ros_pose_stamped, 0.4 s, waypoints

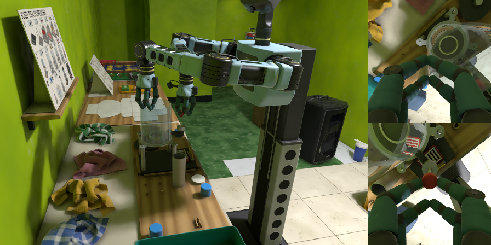R 373 -3 1043, 0 0 -100, -65 -76 0, 17, tips 18 -16 131, 19 17 131, -19 6 127, -19 -6 127. L 540 32 1098, 1 0 -100, -66 -75 -1, 0, tips 18 2 130, 19 -8 132, -19 -7 131, -19 5 130. Base. Camera 640 1082 1484, -21 -89 -40, -97 23 2
right_pose: {position: {x: 0.3734, y: -0.0034, z: 1.0433}, orientation: {x: -0.939, y: 0.344, z: -0.001, w: 0.002}}
right_gripper: {position: 0.0171}
right_thumb: {thumb_x: 0.0183, thumb_y: -0.0162, thumb_z: 0.1305}
right_index: {index_x: 0.0186, index_y: 0.0171, index_z: 0.1310}
right_middle: {middle_x: -0.0186, middle_y: 0.0063, middle_z: 0.1272}
right_ring: {ring_x: -0.0186, ring_y: -0.0064, ring_z: 0.1270}
left_pose: {position: {x: 0.5401, y: 0.0321, z: 1.0977}, orientation: {x: -0.936, y: 0.351, z: -0.002, w: 0.003}}
left_gripper: {position: 0.0000}
left_thumb: {thumb_x: 0.0184, thumb_y: 0.0016, thumb_z: 0.1301}
left_index: {index_x: 0.0186, index_y: -0.0079, index_z: 0.1317}
left_middle: {middle_x: -0.0186, middle_y: -0.0068, middle_z: 0.1309}
left_ring: {ring_x: -0.0186, ring_y: 0.0049, ring_z: 0.1302}
base: {forward: 0.0000, left: 0.0000, turn_left: 0.000}

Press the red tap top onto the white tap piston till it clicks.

right_pose: {position: {x: 0.3743, y: -0.0029, z: 1.0170}, orientation: {x: -0.939, y: 0.345, z: -0.001, w: 0.002}}
right_gripper: {position: 0.0024}
right_thumb: {thumb_x: 0.0183, thumb_y: -0.0055, thumb_z: 0.1267}
right_index: {index_x: 0.0186, index_y: 0.0004, index_z: 0.1247}
right_middle: {middle_x: -0.0186, middle_y: 0.0020, middle_z: 0.1254}
right_ring: {ring_x: -0.0186, ring_y: -0.0020, ring_z: 0.1252}
left_pose: {position: {x: 0.5409, y: 0.0327, z: 1.0923}, orientation: {x: -0.937, y: 0.351, z: 0.001, w: 0.004}}
left_thumb: {thumb_x: 0.0185, thumb_y: -0.0027, thumb_z: 0.1285}
left_index: {index_x: 0.0186, index_y: 0.0038, index_z: 0.1269}
left_middle: {middle_x: -0.0186, middle_y: 0.0015, middle_z: 0.1277}
left_ring: {ring_x: -0.0186, ring_y: -0.0028, ring_z: 0.1268}
base: {forward: -0.0001, left: -0.0002, turn_left: 0.000}
